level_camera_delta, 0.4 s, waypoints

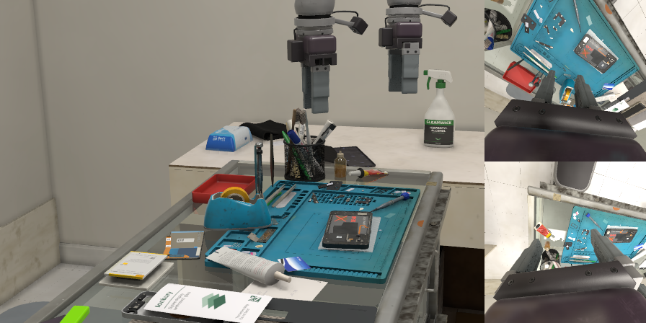R 306 286 1572, -3 99 -14, 7 -14 -99, 94. L 120 282 1404, 0 100 -1, 22 -1 -98, 40. Base. Camera 486, -1 26 96, 100 3 0

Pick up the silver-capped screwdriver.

R454536420481442519500 L434519545501420501500 B500500500
